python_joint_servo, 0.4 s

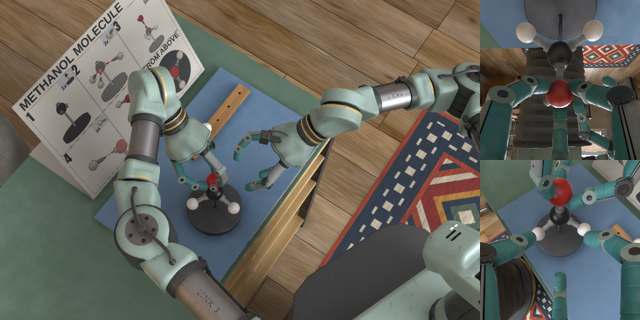R joints 69 35 -74 116 -124 66 -75, 477 20 162, 19 68 -71, 74 -57 -35, 64, tips 0 -40 147, 35 20 147, -35 20 147. L joints 86 16 -85 55 -120 143 -53, 503 98 176, -58 -18 -80, 65 -70 -31, 27, tips 0 20 146, 19 -10 146, -19 -11 145. Torso joints 301. Base. Camera 35 392 1444, 34 -26 -91, -56 -83 3
right.servo_j([1.213, 0.606, -1.287, 2.017, -2.161, 1.146, -1.306])
right.gripper.move(0.064)
right.move_thumb(0.000, -0.040, 0.147)
right.move_index(0.035, 0.020, 0.147)
right.move_middle(-0.035, 0.020, 0.147)
left.servo_j([1.499, 0.284, -1.483, 0.959, -2.088, 2.496, -0.933])
left.gripper.move(0.027)
left.move_thumb(0.000, 0.020, 0.146)
left.move_index(0.019, -0.010, 0.146)
left.move_middle(-0.019, -0.011, 0.145)
torso.move(0.301)
base.move(0.000, 0.000, 0.000)

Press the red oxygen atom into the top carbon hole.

right.servo_j([1.245, 0.600, -1.300, 1.983, -2.077, 1.124, -1.480])
right.gripper.move(0.061)
right.move_thumb(0.000, -0.039, 0.146)
right.move_index(0.033, 0.019, 0.146)
right.move_middle(-0.033, 0.019, 0.146)
left.servo_j([1.555, 0.243, -1.523, 0.794, -2.077, 2.530, -0.992])
left.gripper.move(0.034)
left.move_thumb(0.000, 0.025, 0.146)
left.move_index(0.023, -0.013, 0.146)
left.move_middle(-0.023, -0.013, 0.145)
